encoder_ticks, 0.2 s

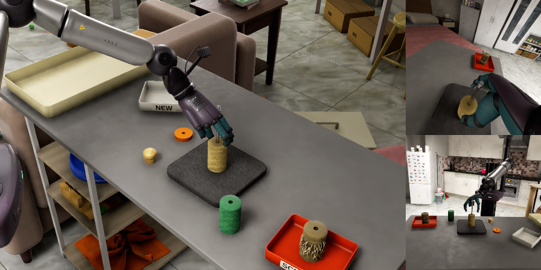R joints -59 54 -58 89 11 34 90, 644 120 143, 32 15 -93, 40 -92 -1, 69, tips 15 5 124, 24 89 125, 6 88 126, -10 42 60, -22 41 54. Torso joints 657. Base. Camera 371 -842 889, 19 78 -60, 97 -24 0
1376,2657,1389,3065,2177,2435,3067,69,15,5,124,24,89,125,6,88,126,-10,42,60,-22,41,54,657,0,0,2048

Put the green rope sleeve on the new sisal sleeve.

1361,2597,1354,3036,2151,2508,3043,68,15,5,124,24,88,126,6,88,125,-10,42,64,-21,39,58,657,0,0,2048
